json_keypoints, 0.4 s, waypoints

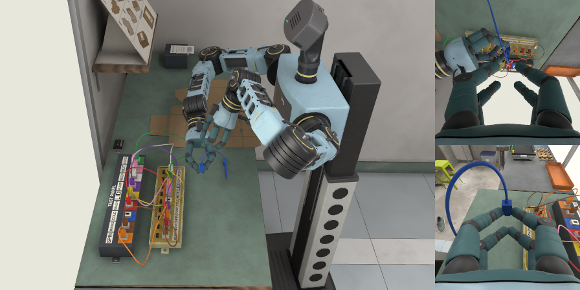R 382 101 178, 0 88 -48, 100 0 0, 10, tips 18 -13 131, 19 13 130, -19 7 129, -19 -6 129. L 360 118 301, 42 0 -91, 0 100 0, 23, tips 19 20 131, 19 -20 130, -19 -20 131, -19 20 130. Base. Camera 503 1174 1173, -12 -76 -64, -99 13 4
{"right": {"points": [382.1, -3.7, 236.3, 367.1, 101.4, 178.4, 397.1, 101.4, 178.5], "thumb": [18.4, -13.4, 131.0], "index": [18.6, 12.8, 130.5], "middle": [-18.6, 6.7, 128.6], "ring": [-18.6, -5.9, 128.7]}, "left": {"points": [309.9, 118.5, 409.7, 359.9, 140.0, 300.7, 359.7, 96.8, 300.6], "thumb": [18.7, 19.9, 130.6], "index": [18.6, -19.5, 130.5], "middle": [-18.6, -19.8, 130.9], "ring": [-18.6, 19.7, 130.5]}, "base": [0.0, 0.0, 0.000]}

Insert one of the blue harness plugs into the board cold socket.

{"right": {"points": [382.1, -3.7, 236.3, 372.1, 101.4, 178.4, 392.1, 101.4, 178.5], "thumb": [18.4, -5.9, 128.0], "index": [19.6, -0.2, 125.5], "middle": [-18.6, 2.6, 126.5], "ring": [-18.6, -1.7, 126.6]}, "left": {"points": [332.6, 120.2, 345.4, 385.7, 139.9, 237.5, 385.6, 97.5, 238.1], "thumb": [18.8, 19.7, 131.3], "index": [18.6, -19.2, 130.9], "middle": [-18.6, -19.1, 130.9], "ring": [-18.6, 19.5, 130.9]}, "base": [0.0, -0.1, 0.000]}
